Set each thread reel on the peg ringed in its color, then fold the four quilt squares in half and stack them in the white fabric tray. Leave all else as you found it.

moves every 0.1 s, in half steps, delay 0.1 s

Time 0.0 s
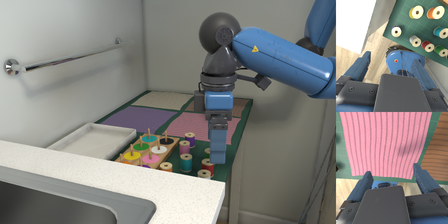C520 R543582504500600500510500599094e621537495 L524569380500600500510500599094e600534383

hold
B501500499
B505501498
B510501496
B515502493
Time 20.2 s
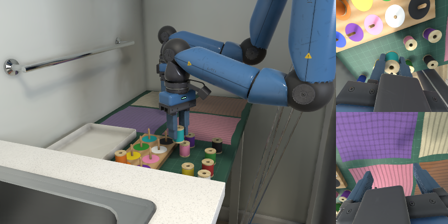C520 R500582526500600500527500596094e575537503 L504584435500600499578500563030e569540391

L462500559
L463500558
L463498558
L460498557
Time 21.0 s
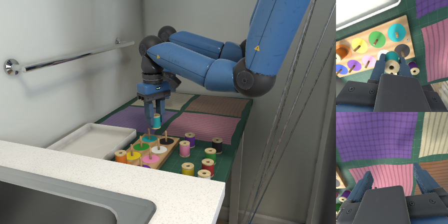C520 R500582526500600500527500596094e575537503 L487585461500600499578500563030e547535410

L472504541
L483510526501500501500
L494514511
L499510501
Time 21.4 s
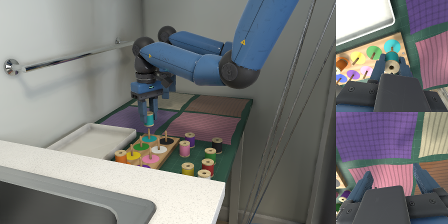C520 R500582526500600500527500596094e575537503 L482587467500600500578500563030e543533415

hold
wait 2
L500500500
hold
L500502500
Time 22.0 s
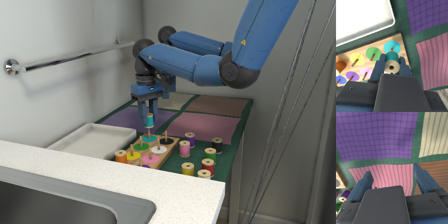C520 R500582526500600500527500596094e575537503 L482587467500600500578500563030e543533414

L499504501
L499506501
L499508501
L500510500
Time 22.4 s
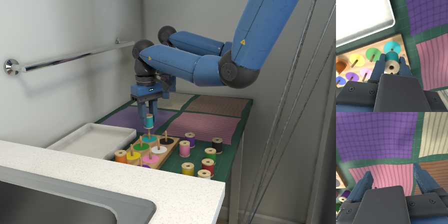C520 R500582526500600500527500596094e575537503 L482589467500600500578500563030e542533415

L500510500
L501510499
L501510499
L500510500
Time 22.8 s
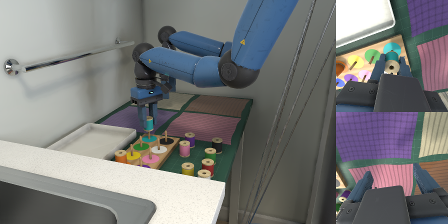C520 R500582526500600500527500596094e575537503 L482591467500600500578500563030e543533415

L500510500
L501510501
L501512501
L500510500
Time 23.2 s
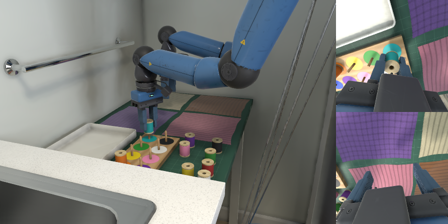C520 R500582526500600500527500596094e575537503 L482594467500600500578500563030e542533415

L500510500
L501510499
L500510500
L500510500
